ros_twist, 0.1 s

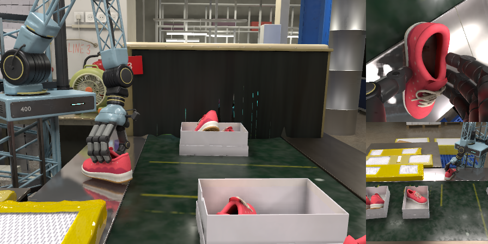R 492 84 81, 22 -30 -93, 17 -92 34, 49, tips 0 -36 175, 30 37 178, 0 36 178, -30 34 178. Camera 1416 -522 406, -68 71 -19, 72 70 1

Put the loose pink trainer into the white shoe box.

twist: {linear: {x: 0.113, y: 0.018, z: 0.217}, angular: {x: 0.00, y: -0.01, z: 0.40}}
gripper: {position: 0.034}
thumb: {thumb_x: 0.000, thumb_y: 0.000, thumb_z: 0.000}
index: {index_x: 0.000, index_y: 0.000, index_z: 0.000}
middle: {middle_x: 0.000, middle_y: 0.000, middle_z: 0.000}
ring: {ring_x: 0.000, ring_y: 0.000, ring_z: 0.000}
